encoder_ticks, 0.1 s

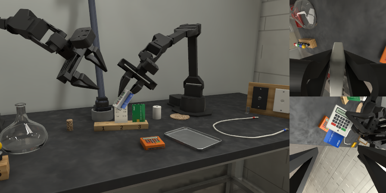R joints 33 8 89 50 64 -17, 379 -93 249, -8 77 -63, -54 50 68, 66. L joints 56 13 92 27 44 33, 303 -1 171, 5 -62 -78, 17 78 -61, 17. Camera 1047 -250 344, -89 40 -22, 41 91 1
2426,2143,3061,2616,2779,1853,66,2684,2195,3094,2351,2544,2420,17

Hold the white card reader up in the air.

2434,2117,3035,2547,2825,1735,66,2668,2179,3133,2435,2505,2151,7
